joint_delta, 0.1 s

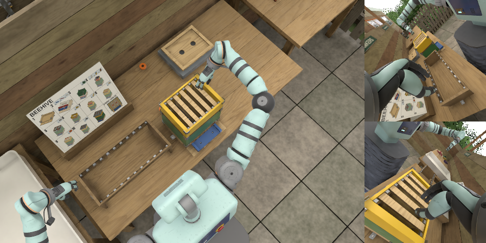R joints 122 96 -117 74 -64 112 51, 444 -440 368, -3 6 -100, 3 100 6, 26, tips 13 20 104, 18 58 106, 3 59 105. L joints 87 93 -48 97 -78 107 99, 427 298 447, 0 0 -100, -12 99 0, 26, tips 12 -20 104, 17 -58 106, 3 -59 106. Torso joints 215. Base. Camera 6 72 1740, 26 -22 -94, -66 -75 -1

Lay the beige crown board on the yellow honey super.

R500502500499499502497501t500500500i500500500m500501499 L501500501503500499504500t500500500i500500500m500500500 B499496502
